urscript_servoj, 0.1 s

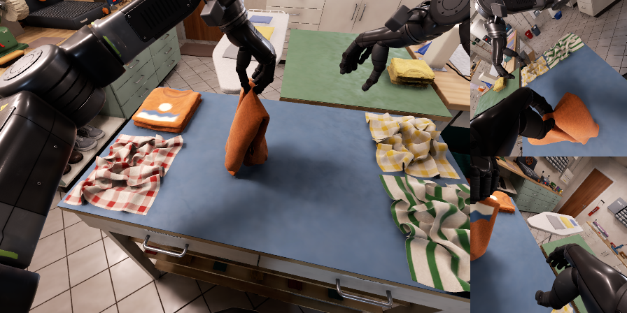R joints 87 35 -57 71 75 -75 2, 638 -202 1123, 7 5 -100, 87 49 9, 59, tips 15 10 124, 21 84 125, 3 84 125, -13 85 122, -28 87 109. L joints 97 19 -72 64 103 -86 -38, 550 47 1120, 2 13 -99, -10 99 13, 0, tips 15 -42 123, 21 -57 125, 4 -57 125, -13 -52 122, -28 -54 109. Torso joints 306. Base. Head 9 46. Camera 89 11 1396, 67 11 -74, 15 -99 -1
servoj([1.5260, 0.6173, -0.9972, 1.2439, 1.3021, -1.3128, 0.0271]) # right
rq_move(98) # right
set_thumb([0.015, 0.010, 0.124]) # right
set_index([0.021, 0.084, 0.125]) # right
set_middle([0.003, 0.084, 0.125]) # right
set_ring([-0.013, 0.085, 0.122]) # right
set_little([-0.028, 0.087, 0.109]) # right
servoj([1.7009, 0.3322, -1.2479, 1.1115, 1.7966, -1.5040, -0.6566]) # left
rq_move(255) # left
set_thumb([0.015, -0.042, 0.123]) # left
set_index([0.021, -0.057, 0.125]) # left
set_middle([0.004, -0.057, 0.125]) # left
set_ring([-0.013, -0.052, 0.122]) # left
set_little([-0.028, -0.054, 0.109]) # left
set_torso([0.306])
set_base([0.000, 0.000, 0.0000])
set_head([0.1505, 0.7981])

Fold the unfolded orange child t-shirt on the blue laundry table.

set_middle([0.004, 0.084, 0.125]) # right
servoj([1.6824, 0.3703, -1.2364, 1.1603, 1.7607, -1.4171, -0.5461]) # left
rq_move(254) # left
set_thumb([0.017, -0.051, 0.120]) # left
set_index([0.021, -0.049, 0.123]) # left
set_middle([0.005, -0.053, 0.124]) # left
set_head([0.1480, 0.7980])
